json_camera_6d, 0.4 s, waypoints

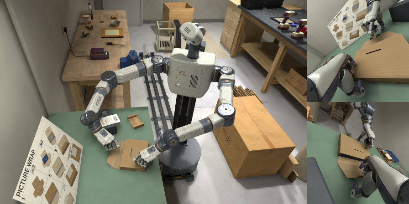R -242 267 1234, 9 82 57, 83 25 -50, 30, tips 16 15 107, 16 78 108, 6 43 74, -10 40 66, -21 39 59. L -58 336 1161, -26 80 54, 88 -3 47, 31, tips 16 -16 107, 16 -78 107, 6 -44 74, -10 -41 66, -21 -39 60. Camera 1900, 4 -77 -64
{"right": {"position": [-0.242, 0.267, 1.234], "rotation": [0.547, -0.519, 0.657, 0.832, 0.248, -0.497], "gripper": 0.030, "thumb": [0.016, 0.015, 0.107], "index": [0.016, 0.078, 0.108], "middle": [0.006, 0.043, 0.074], "ring": [-0.010, 0.040, 0.066], "little": [-0.021, 0.039, 0.059]}, "left": {"position": [-0.058, 0.336, 1.161], "rotation": [-0.390, -0.603, 0.696, 0.883, -0.030, 0.469], "gripper": 0.031, "thumb": [0.016, -0.016, 0.107], "index": [0.016, -0.078, 0.107], "middle": [0.006, -0.044, 0.074], "ring": [-0.010, -0.041, 0.066], "little": [-0.021, -0.039, 0.060]}}

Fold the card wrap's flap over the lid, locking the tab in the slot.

{"right": {"position": [-0.235, 0.278, 1.238], "rotation": [0.565, -0.516, 0.644, 0.816, 0.236, -0.528], "gripper": 0.030, "thumb": [0.016, 0.016, 0.107], "index": [0.016, 0.078, 0.108], "middle": [0.006, 0.044, 0.074], "ring": [-0.010, 0.040, 0.066], "little": [-0.022, 0.039, 0.059]}, "left": {"position": [-0.059, 0.343, 1.168], "rotation": [-0.387, -0.604, 0.697, 0.890, -0.047, 0.454], "gripper": 0.032, "thumb": [0.016, -0.015, 0.106], "index": [0.015, -0.081, 0.110], "middle": [0.006, -0.044, 0.074], "ring": [-0.010, -0.041, 0.066], "little": [-0.021, -0.039, 0.060]}}
